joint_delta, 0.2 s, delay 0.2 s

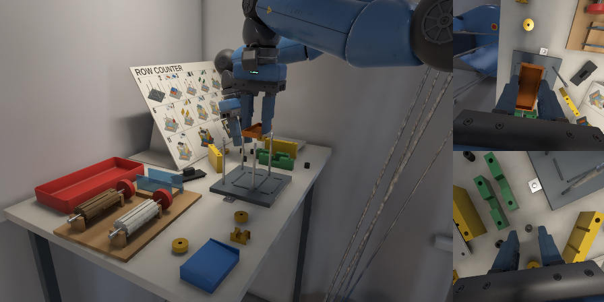R joints -9 20 56 7 -92 24, 471 -123 63, -28 8 -96, 26 96 0, 33. L joints -28 -8 112 -1 -104 -63, 351 76 170, 0 1 -100, 100 -1 0, 33. Torso joints 831. Base. Camera 129 626 326, 44 -83 -34, -88 -47 2

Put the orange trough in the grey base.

R500500500500500501500 L410513409505578592489 B500500500
